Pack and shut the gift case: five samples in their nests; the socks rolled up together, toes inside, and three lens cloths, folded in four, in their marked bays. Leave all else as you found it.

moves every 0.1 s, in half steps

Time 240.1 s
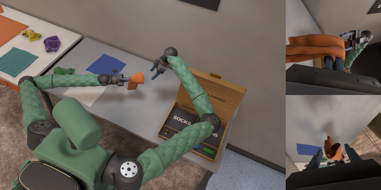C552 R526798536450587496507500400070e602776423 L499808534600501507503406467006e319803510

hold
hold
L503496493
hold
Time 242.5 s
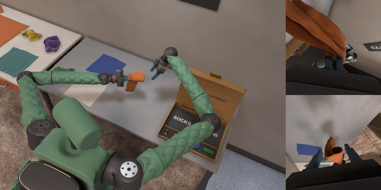C552 R526798536450587496507500400070e602776423 L499805534600500506497414550006e319794512

L504488491461500498500e512494508
L504490489463500497500e511502506
L504492491463498497500e514498507
L504490491463498497500e512494508
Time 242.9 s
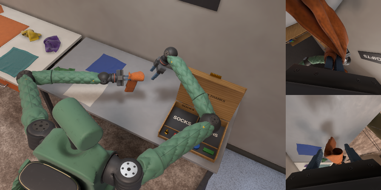C552 R526798536450587496507500400070e602776423 L499803534600500507495433574006e319793513

L506488491461500498500e513506505
L504488491461500498500e514540497
L504490491461500498500e509546494
L504492491463498497500e511526502
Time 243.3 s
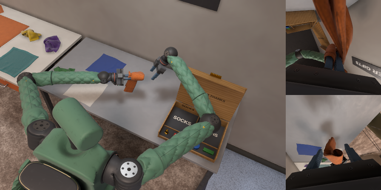C552 R526798536450587496507500400070e602776423 L499802534600500506495457590006e319796512

L504488491463498497500e511510506
L505486493461498498500e509504506
L503490493461500498500e508516500
L502490498461500498500e508518500
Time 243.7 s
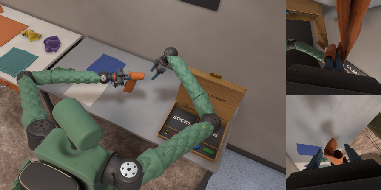C552 R526798536450587496507500400070e602776423 L499801534600500507493480598006e319794512

L500492498461500498500e510516500
L502490498463500497500
L503490495463500497500
L503490493463500497500
